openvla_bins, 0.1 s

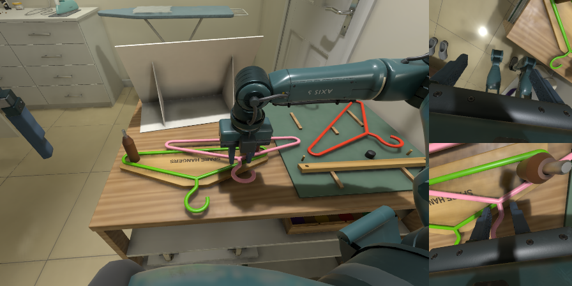R 67 40 508, 0 66 75, 100 -5 5, 34. L -294 24 256, 0 73 68, 91 -28 30, 110. Base. Head -24 43. Camera 431, 0 -73 -68

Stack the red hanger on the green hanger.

128 129 129 128 128 128 78 128 128 128 128 128 128 255 128 128 128 128 128
